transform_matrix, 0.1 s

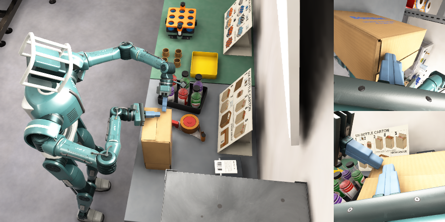R 525 36 1159, 95 24 -20, 24 -97 1, 0. L 555 71 1161, -2 -74 -67, -3 -67 74, 0. Base. Camera 721 -1047 2703, -8 58 -81, 99 11 -2
right matrix: 0.192 0.243 0.951 0.525 0.058 -0.970 0.236 0.036 0.980 0.010 -0.201 1.159; gripper: 0.000
left matrix: 0.999 -0.029 -0.020 0.555 -0.034 -0.668 -0.743 0.071 0.008 0.744 -0.669 1.161; gripper: 0.000
base: 0.000 0.000 0.000

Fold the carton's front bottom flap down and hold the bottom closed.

right matrix: 0.207 0.246 0.947 0.526 0.063 -0.969 0.238 0.038 0.976 0.010 -0.216 1.154
left matrix: 0.999 -0.026 -0.026 0.555 -0.036 -0.672 -0.740 0.080 0.001 0.740 -0.673 1.164; gripper: 0.001
